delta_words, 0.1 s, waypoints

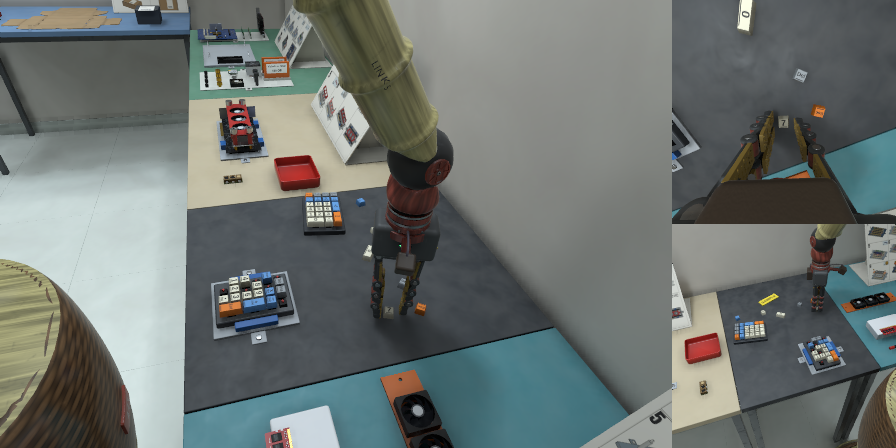R 119 519 445, 0 100 0, 99 0 -11, 31. Camera 552, 3 62 78, 100 -5 0

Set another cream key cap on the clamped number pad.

R down 4 tipaway 0 close 21
